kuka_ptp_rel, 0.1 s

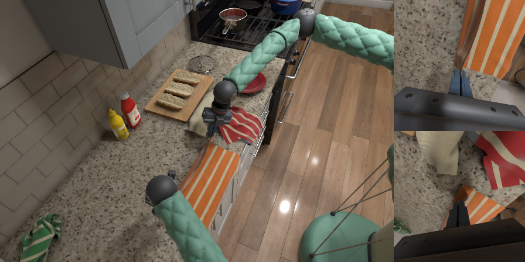R joints 91 32 -98 99 83 -62 129, 838 -1 524, 22 28 -94, -83 -44 -33, 2. L joints 68 52 -64 92 74 -88 -63, 883 372 524, 18 -7 -98, -97 14 -19, 2. Torso joints 715. Base. Camera 594 642 1366, 28 -58 -76, -94 -34 -8

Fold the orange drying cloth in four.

R: PTP_REL {A1 0.16, A2 0.50, A3 -0.55, A4 2.26, A5 -3.49, A6 0.57, A7 1.42}
R: GRIP(0.0)
L: PTP_REL {A1 -1.08, A2 1.57, A3 0.46, A4 2.52, A5 -1.29, A6 2.32, A7 1.01}
L: GRIP(0.0)
